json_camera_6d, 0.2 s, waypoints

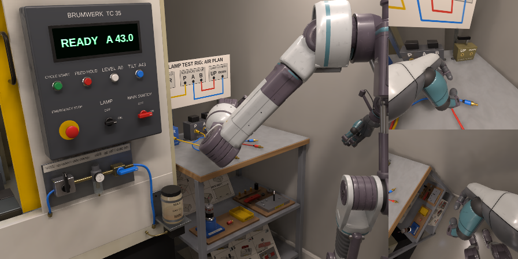R 638 62 1582, -72 66 21, 50 29 82, 15, tips 24 33 133, 26 83 135, 8 55 93. L 230 0 1920, 55 65 53, 52 22 -82, 16, tips 24 -32 133, 26 -84 135, 9 -55 93. Base. Camera 645, -5 -95 -29
{"right": {"position": [0.638, 0.062, 1.582], "rotation": [-0.479, -0.692, 0.540, 0.502, 0.289, 0.815], "gripper": 0.015, "thumb": [0.024, 0.033, 0.133], "index": [0.026, 0.083, 0.135], "middle": [0.008, 0.055, 0.093]}, "left": {"position": [0.230, 0.000, 1.920], "rotation": [0.651, -0.727, 0.217, 0.523, 0.224, -0.822], "gripper": 0.016, "thumb": [0.024, -0.032, 0.133], "index": [0.026, -0.084, 0.135], "middle": [0.009, -0.055, 0.093]}, "base": [0.000, 0.000, 0.000]}

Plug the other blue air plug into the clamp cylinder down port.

{"right": {"position": [0.638, 0.062, 1.582], "rotation": [-0.479, -0.691, 0.540, 0.502, 0.289, 0.815], "gripper": 0.016, "thumb": [0.024, 0.033, 0.133], "index": [0.026, 0.083, 0.136], "middle": [0.008, 0.055, 0.093]}, "left": {"position": [0.241, 0.009, 1.917], "rotation": [0.706, -0.702, 0.095, 0.367, 0.247, -0.897], "gripper": 0.016, "thumb": [0.025, -0.032, 0.133], "index": [0.026, -0.084, 0.135], "middle": [0.009, -0.055, 0.093]}, "base": [0.000, 0.000, 0.000]}
